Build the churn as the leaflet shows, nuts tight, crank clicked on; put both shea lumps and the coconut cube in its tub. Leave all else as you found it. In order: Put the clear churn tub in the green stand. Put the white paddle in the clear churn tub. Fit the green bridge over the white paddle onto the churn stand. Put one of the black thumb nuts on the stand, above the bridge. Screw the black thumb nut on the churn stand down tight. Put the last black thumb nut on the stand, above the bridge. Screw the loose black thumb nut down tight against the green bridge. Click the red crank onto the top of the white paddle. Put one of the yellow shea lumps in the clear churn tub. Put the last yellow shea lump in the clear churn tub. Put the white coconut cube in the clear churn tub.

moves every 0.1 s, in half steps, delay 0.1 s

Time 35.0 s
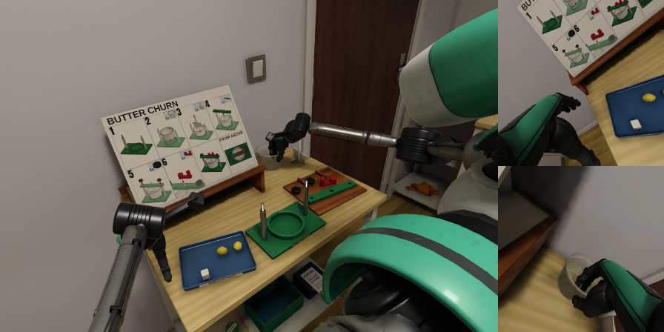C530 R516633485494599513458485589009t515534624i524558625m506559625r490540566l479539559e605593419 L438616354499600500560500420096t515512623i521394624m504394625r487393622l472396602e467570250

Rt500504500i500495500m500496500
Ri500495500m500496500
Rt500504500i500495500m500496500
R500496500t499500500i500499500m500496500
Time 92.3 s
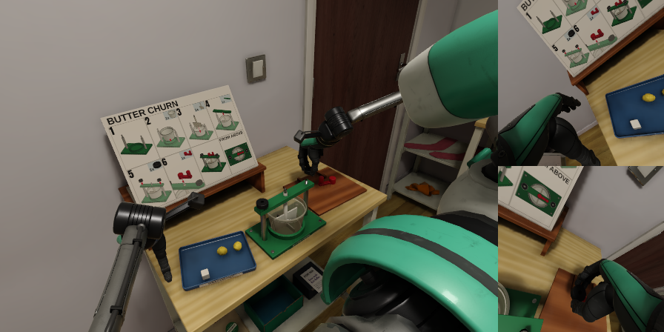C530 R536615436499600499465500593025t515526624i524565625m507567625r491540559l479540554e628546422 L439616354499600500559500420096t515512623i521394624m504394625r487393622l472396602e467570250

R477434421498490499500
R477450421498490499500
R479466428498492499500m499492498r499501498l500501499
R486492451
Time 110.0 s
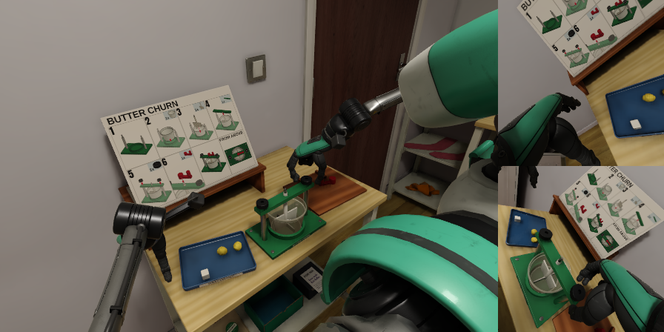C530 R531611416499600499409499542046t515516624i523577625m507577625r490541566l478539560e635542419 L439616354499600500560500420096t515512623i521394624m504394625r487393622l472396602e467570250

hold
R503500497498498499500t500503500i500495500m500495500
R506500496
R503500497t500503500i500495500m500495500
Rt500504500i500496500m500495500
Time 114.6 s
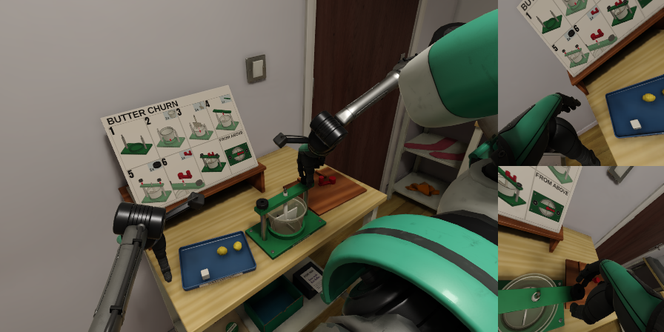C530 R531607415499600499495501600038t514520624i524573625m506573625r490540565l478539558e609533416 L438616354499600500560500420096t515512623i521394624m504394625r487393622l472396602e467570250

R533464540498494499500r500500502
R547486559500492500500e574504505
R556514572500490500500e579518508
R558532573500490500500
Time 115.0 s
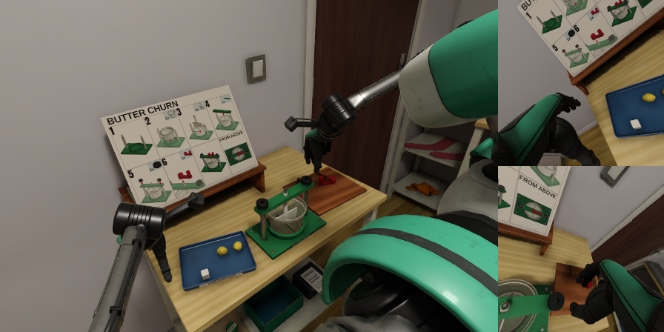C530 R539605427499600499489501599037t515521624i524573625m506573625r490540566l478539560e624534417 L439616354499600500559500420096t515512623i521394624m504394625r487393622l472396602e467570250

R557544570500490500500
R554552567502488501500e572560509
R553556564502488501500e567562505
R551560563500490500500e560568502
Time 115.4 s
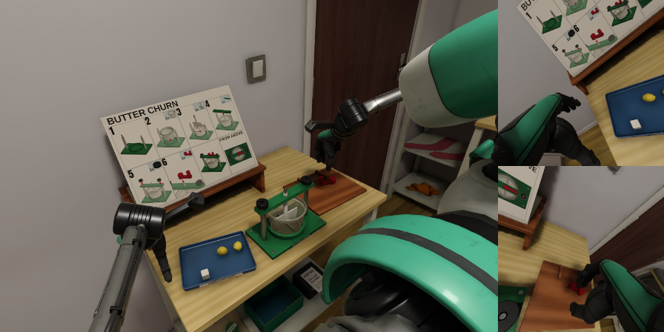C530 R552617442499600499481501598037t515521624i524573625m506573625r490540566l478539560e640545419 L439616354499600500560500420096t515512623i521394624m504394625r487393622l472396602e467570250

R547560559500490500500e553566499
R542560550502492501500e543558497
R533554540502494501500
R521544527
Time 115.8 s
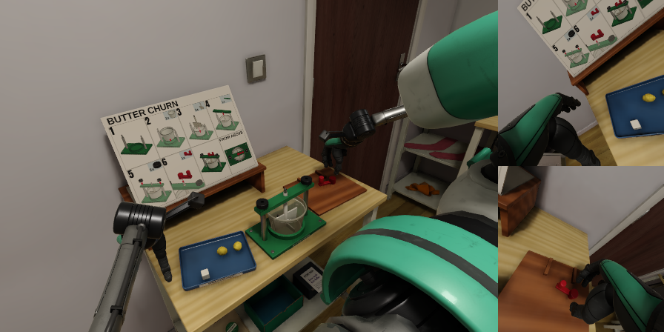C530 R561630453499600499475501597037t515521624i524573625m506573625r490540566l478539560e649557418 L439616354499600500559500420096t515512623i521394624m504394625r487393622l472396602e467570250

R511528515
R505514504
R502504501
hold
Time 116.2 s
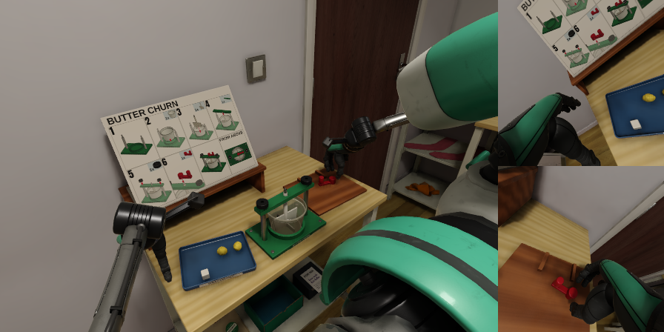C530 R562634455499600499475501597037t515521624i524573625m506573625r490540566l478539560e650559418 L438616354499600500560500420096t515512623i521394624m504394625r487393622l472396602e467570250

hold
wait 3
R498496499
hold
R500498500
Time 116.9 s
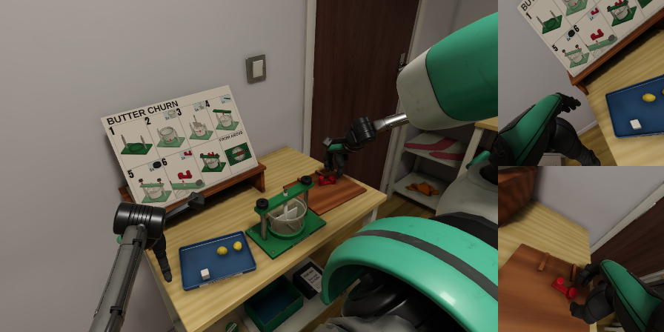C530 R562633455499600499475501597037t515521624i524573625m506573625r490540566l478539560e649558418 L438616354499600500560500420096t515512623i521394624m504394625r487393622l472396602e467570250

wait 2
R500516500
R500532500
R503538499
R503534499
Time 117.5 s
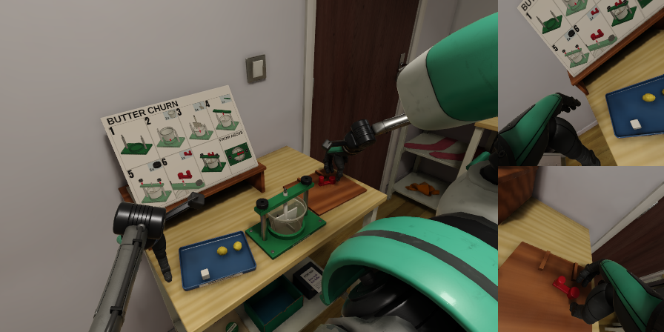C530 R562638455499600499475501597037t515521624i524573625m506573625r490540566l478539560e648560419 L439616354499600500560500420096t515512623i521394624m504394625r487393622l472396602e467570250

R502522501
R500506500
hold
hold
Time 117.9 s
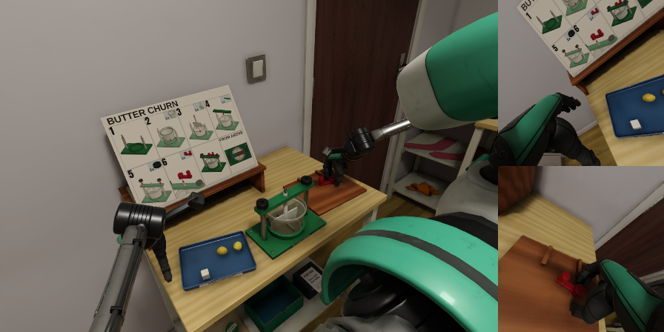C530 R562642455499600499475501597037t515521624i524573625m506573625r490540566l478539560e648561419 L439616354499600500560500420096t515512623i521394624m504394625r487393622l472396602e467570250

R499500506t500503500i500498500m500497500
R498500510t500505500i500496500m500495500
Ri500496500m500495500
R499500502t500505500i500497501m500495500
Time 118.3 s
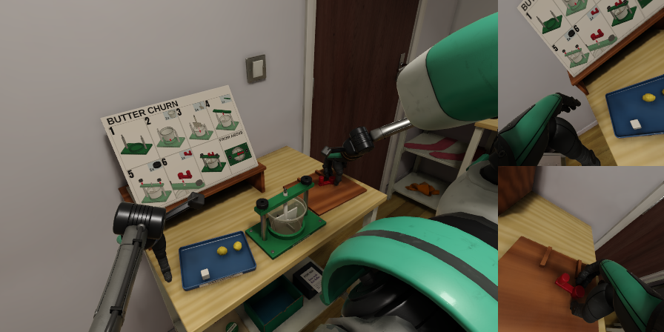C530 R562642456499600499475501597029t515525624i524569625m506568625r490540566l478539560e647561420 L439616354499600500560501420096t515512623i521394624m504394625r487393622l472396602e467570250

Rt500504500i500496500m500495500
Rt500504500i500495500m500495500
Rt500504500i500494500m500495500
Rt500504500m500495500
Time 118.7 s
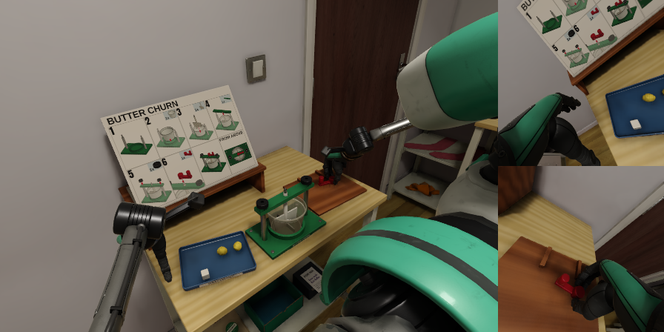C530 R562642456499600499475501597020t515529625i524563625m506563626r490540566l478539560e647561420 L439616354499600500560500420096t515512623i521394624m504394625r487393622l472396602e467570250

R500496500t500499500i500495500m500499500
R500484500t501508498i499497499m500496498
R498468499t502522492i498491496m499490495r500500497l501500498
R494444493500496500500t504535485i497486494m499485493
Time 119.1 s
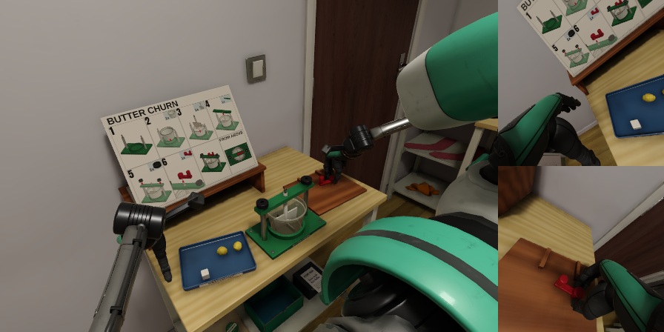C530 R562638456499600499475501597017t515530624i523561625m506561625r490540565l479539559e648560419 L438616354499600500560500420096t515512623i521394624m504394625r487393622l472396602e467570250

R488424486500492500500t504536484i498483493m499484492r500500497l501500497
R478416475500490500500i498482493m499484492r500500497e504472495
R467414464500488500500r500500497l501500498e493468497
R457418453500486500500t504533485r500500497l500500498e482466501
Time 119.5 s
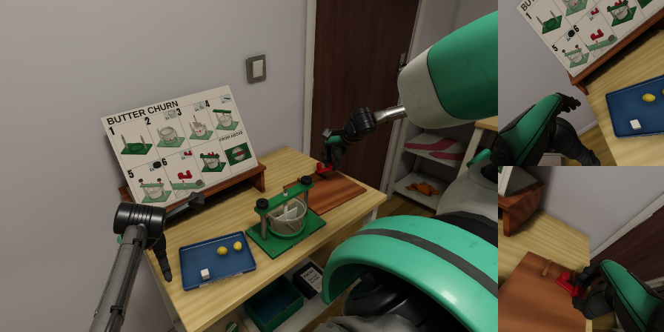C530 R557621451499600500468500595014t515532624i525562625m506560625r490540561l479539556e649555418 L438615354499600500560501420096t515512623i521394624m504394625r487393622l472396602e467570250

R450430444500486500500i496482493r500500497l500500498e470466504
R442440438500488500500
R439450435498488499500r500501497l500501498
R436458431498488499500
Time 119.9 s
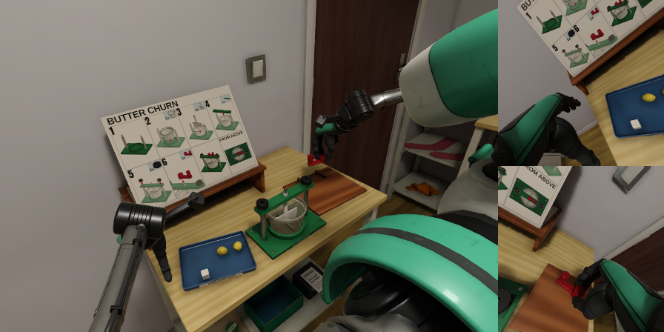C530 R545607438499600499459500591014t515532624i524562625m505560625r490540559l479540554e641547419 L438616354499600500560500420096t515512623i521394624m504394625r487393622l472396602e467570250

R433466428500488500500
R432474425500486500500t503533485i497481492r499501499l500501498
R430482424500486500500e426472501
R430488424500488500500e419472496
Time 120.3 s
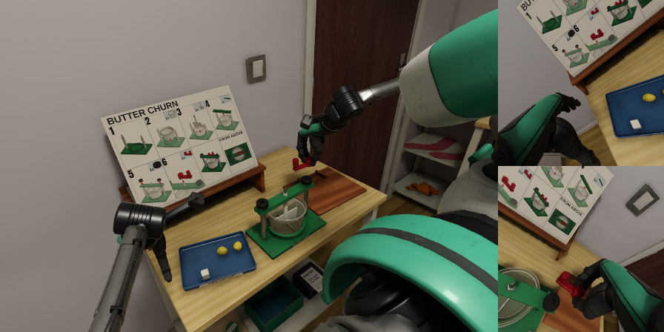C530 R530601422500600499450500587014t515532624i524562625m505560625r490542557l478541551e626541420 L439616354499600500560500420096t515512623i521394624m504394625r487393622l472396602e467570250

R432494425499488502500r500501499l500501499e423478493
R438502432499488502500e428486491
R446508442499490502500
R463512460
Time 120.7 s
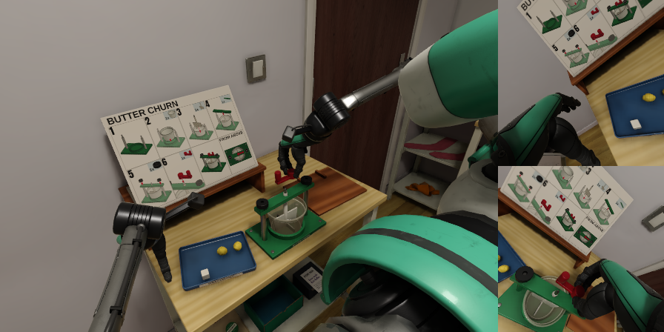C530 R517602407499600499443500582014t515532624i524562625m505560625r490542556l478542551e610538418 L438616354499600500560500420096t515512623i521394624m504394625r487393622l472396602e467570250

R479514478
R491510490
hold
hold
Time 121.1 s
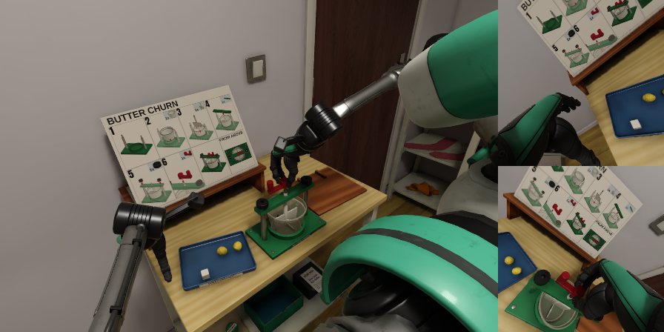C530 R513604404499600499443500582014t515532624i524562625m505560625r490542556l478542551e605538418 L439616354499600500559501420096t515512623i521394624m504394625r487393622l472396602e467570250

hold
R504506500500500504500
R507514499499500508500
R504520500499500508500
R503524499
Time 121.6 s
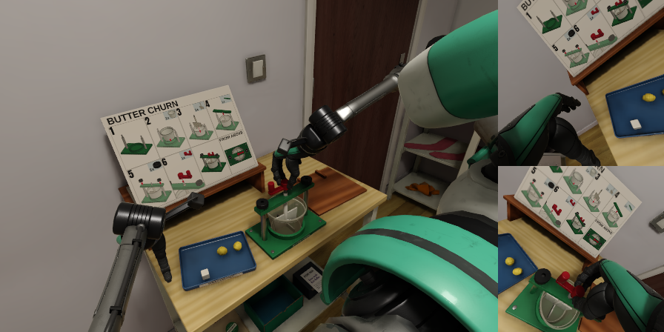C530 R514606404494600499443498582014t515532624i524562625m505560625r490542556l478542551e607540419 L439616354499600500560500420096t515512623i521394624m504394625r487393622l472396602e467570250

R503526499
R500524500
R500522500
R500530500
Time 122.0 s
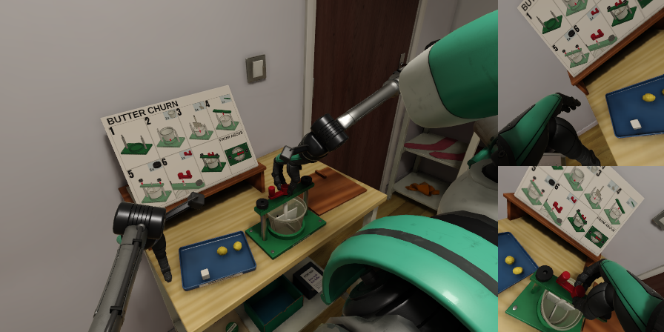C530 R514610404493600499443497582013t514532624i524561625m505560624r490542556l478542551e607541419 L439616354499600500560501420096t515512623i521394624m504394625r487393622l472396602e467570250

hold
R501524498t507533485i497483494r500501500
R501520498
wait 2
R501522498
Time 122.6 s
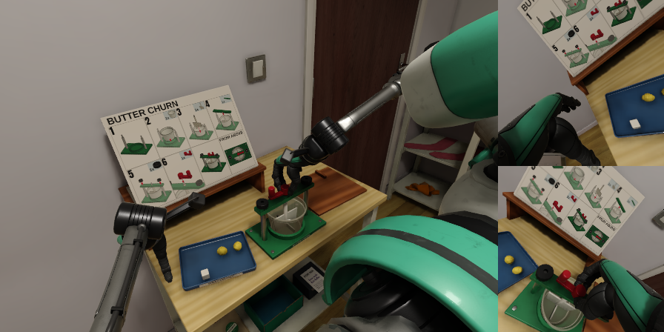C530 R514611404493600500443496582012t512533623i524561625m505559623r490543556l478542551e607542419 L439616354499600500559501420096t515512623i521394624m504394625r487393622l472396602e467570250

hold
R501524498
R500522500
R501512498
R499502497
R498494499
R499486497
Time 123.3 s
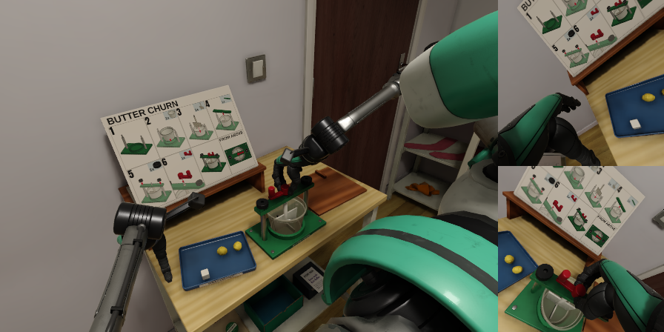C530 R514610404494600499443498582012t512533623i524562625m505559624r490543556l478542551e607542419 L438616354499600500560500420096t515512623i521394624m504394625r487393622l472396602e467570250

R499486497
Rt505525489i497485494m501489495
hold
Rt505524491i497486495
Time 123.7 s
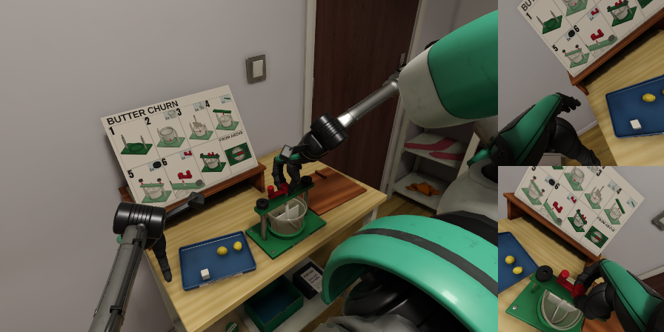C530 R514609404494600499443498582013t513533623i524562625m506559624r490543556l478542551e607541419 L439616354499600500560501420096t515512623i521394624m504394625r487393622l472396602e467570250

Rt505528488i497485494m499487494
Rt505526490i497486495m499489495
R500502500499500502500t505527489
R502506501498500506500t504523492i498487496m500490496
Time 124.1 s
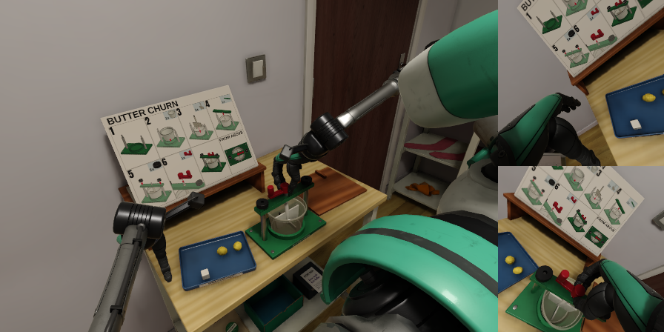C530 R514609404494600499443498582013t513532623i524562625m506559624r490543556l478542551e607541419 L438616354499600500560501420096t515512623i521394624m504394625r487393622l472396602e467570250

R504508502497500507500
R503506499497500507500
R501504498
hold
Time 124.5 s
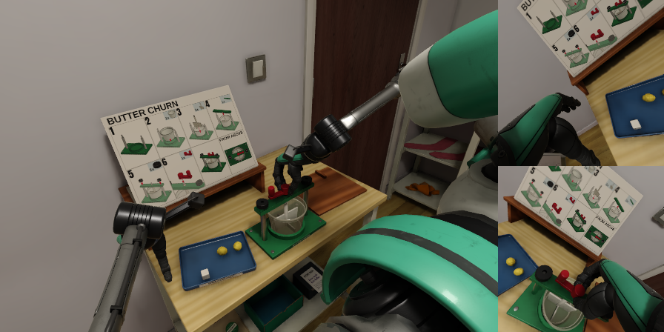C530 R515610404489599497443496582013t513532624i524562626m507559624r490543556l478542551e609543420 L439616354499600500560500420096t515512623i521394624m504394625r487393622l472396602e467570250

Rt504527489i497486495m499488494
Rt504525490i497487495m499489495
Rt505529488i497485494m499487494
Lr500502500
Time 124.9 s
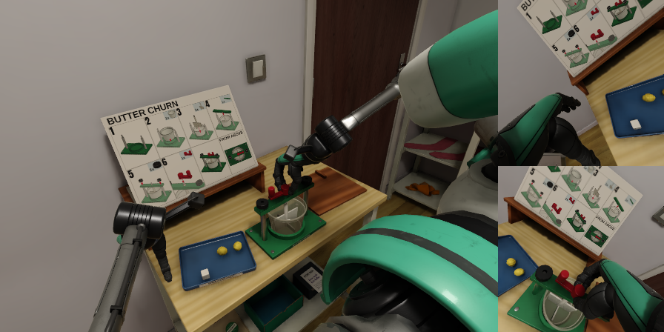C530 R515610404489599497443497582013t513532624i524562626m506559624r490543556l478542551e609543420 L439616354499600500560500420096t515512623i521394624m504394625r487393622l472396602e467570250

Li501500500m501500500r500520501l501508504
Li502500500r501552487l503537506
Li502500500m502500500r502562457l507561486
Lr502542447l506554457
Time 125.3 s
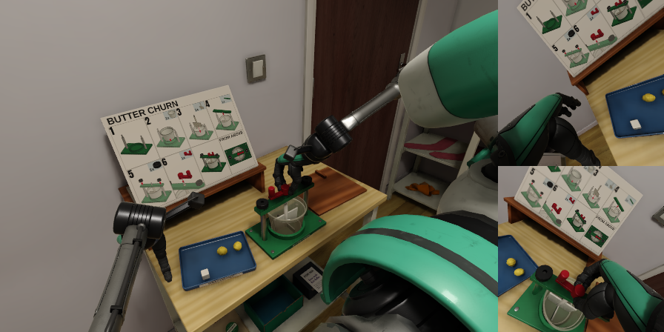C530 R515610404489599497443497582013t513532624i524562625m506559624r490543556l478542551e609543420 L439616354499600500560500420096t515512623i522395624m505394625r488432617l474420609e467570250

Lr502514461l504527453
Lr501502487l501504472
Lr500500498l500499491
Rt504522492i498489496m499490495 L502500501t500498501i501506501m500503500r500500497
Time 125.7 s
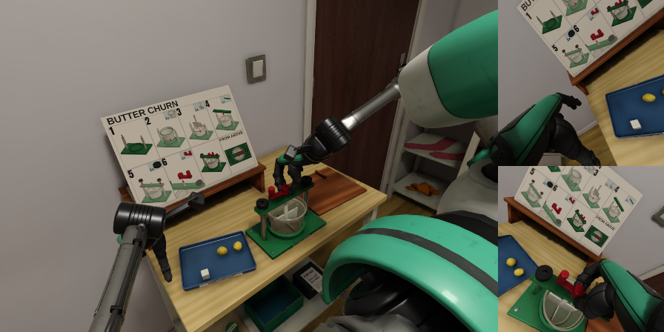C530 R515610404489599497443497582013t513532624i524562625m506559624r490543556l478542551e609543420 L439616354499600500560500420096t515512623i523394624m506394625r490460570l479461562e467570250

Rt501508498i499496499m500496499 L512504507t500492501i501511501m500508500l500500498
Rt500499500i500501500m500501500 L523508517t500489501i500514501m500512500
Rt500499500i500501500 L540512528t500487501i500512500m500512500
Rt500498500i500502500m500502500 L555518539t500488500i500511500m500512500
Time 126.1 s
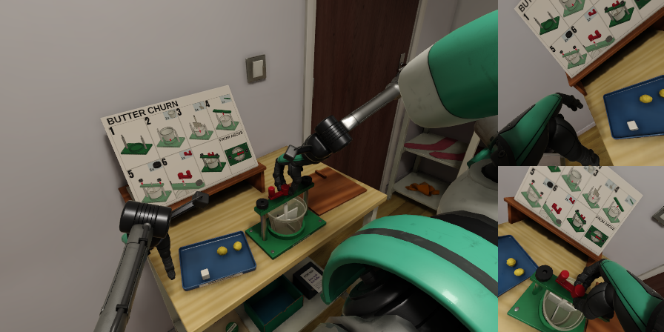C530 R515610404489599497443496582016t512531624i524563626m506560624r490543556l478542551e609543420 L442617357499600500560501420083t515503624i524408626m506404625r490460567l479461559e466574253

R500500500t500498500i500502500m500502500 L566524548500502500500t500488500i500511500m500512500
R502496501t501495500i500505500m500506500r500499501l500499501 L573526553t500488500i500512500m500512500
R503484503t502490500i500510500m500513500r500500503l501497503 L576528556500502500500t500488500i500512500m500512500
R509470508t502489500i499511500m500513501r500499505l500499504 L578530557t500489500i500511500m500512500
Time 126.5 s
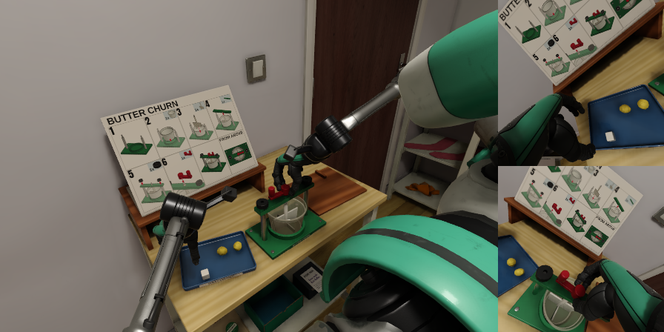C530 R515610404489599497443497582024t513527624i524567626m506565624r490543556l478541551e610542420 L456622367499600500559501419053t515488625i524422626m506419625r490460567l479461559e464588265

R529460523501500498500r500497505l501498504e543480497 L577534555500502500500t500490500i500506500m500510500
R551458539t501496500r500498505l501499505 L574536551t500496500i500503500m500505500
R567470553501500498500r500499504 L565536545500502500500t500497500i500501500m500503500
R578486562500500496500r500501503l500500503 L555534539i500502500e513532547
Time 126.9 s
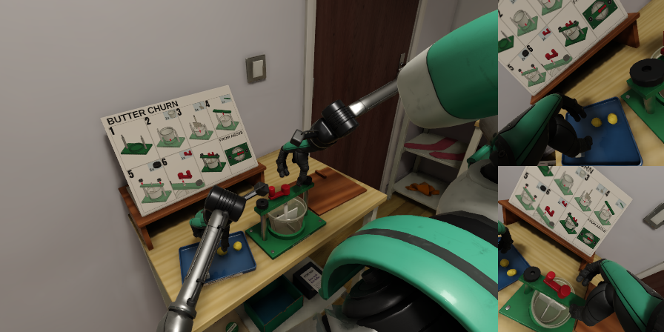C530 R522602410490599497443496582044t515518624i523576626m506576625r490540563l479539557e624541420 L472630379499600500558501419034t515478625i524430626m506429625r490460567l479461559e466601279

R583500566r500500502 L535530526t500492498i499505499m500505499r500500498l500499499
R583508566502500496500l500500501 L519524512t500498500i500501500m500501500r500500499l500499500
R584516564502500494500r500499501 L507514503i500499500
R582518563 Lr500500501l500500501
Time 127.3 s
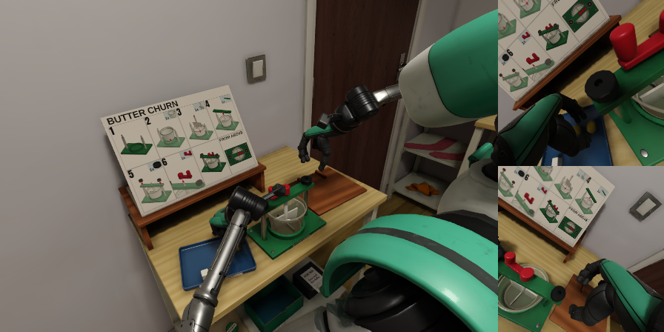C530 R540602425492600498443497582045t515517624i523577626m506576625r490540565l478539559e645548418 L478636384499600500558501419027t515474624i523433625m506432625r490460565l478460559e468604284

R581520565500500496500 L500500500m500499500
R581522565500500496500
R581526565502500496500
R581528565502500496500
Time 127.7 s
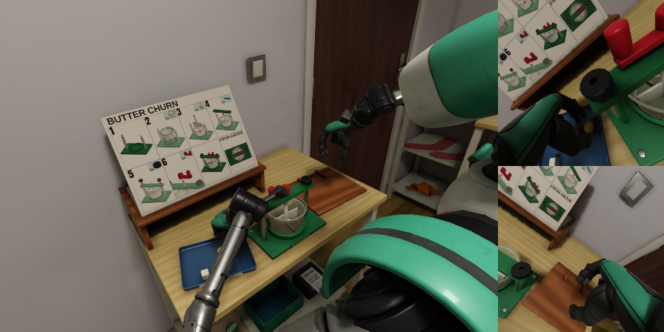C530 R558607439495600498442499582045t515517624i523577626m506576625r490540566l478539559e662558411 L479636384499600500558501419030t515476625i524431625m506431625r490460566l478461560e468604284

R582528563502500496500
R578530562502502496500
R571528557502502496500
R564524549502500496500
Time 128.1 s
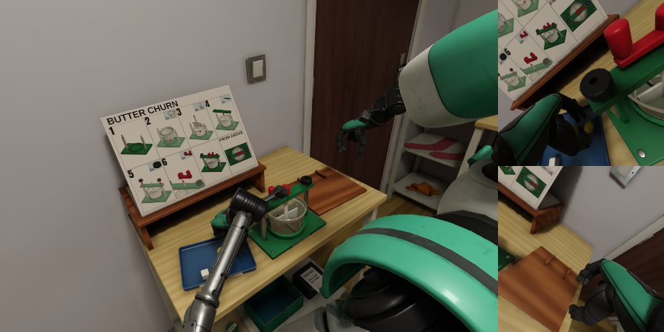C530 R576614453498600499443500582045t515517624i523577626m506576625r490540566l478539559e672565403 L479636384499600500558501419030t515476625i524431625m506431625r490460566l478461560e468604284

R547518538
R529512523
R515506511
hold
